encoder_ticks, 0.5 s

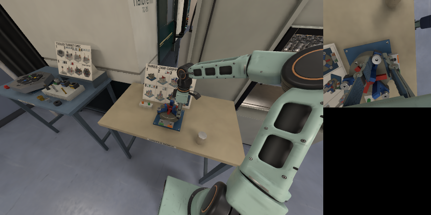R joints 25 45 68 104 133 -65 147, 467 187 134, 0 0 -100, -100 -5 0, 33. Torso joints 374. Base. Head 17 47. Camera -4 159 660, 66 20 -73, 30 -95 0
2332,2561,2822,3235,3567,1314,3721,33,374,0,0,2048,2245,2579

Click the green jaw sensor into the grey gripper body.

2338,2546,2838,3219,3587,1290,3705,33,374,0,0,2048,2245,2579
